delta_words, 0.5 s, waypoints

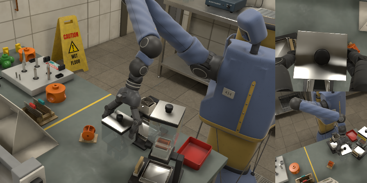R -10 824 1025, -23 94 -27, -78 -1 63, 108, tips 0 -66 177, 15 65 178, -15 64 178. Base. Camera 975, 4 53 85, 100 -8 0

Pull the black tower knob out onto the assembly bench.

R right 22 up 57 away 27 tipaway 1 tipright 1 open 17t500491500i500509500m500509500 B500500500
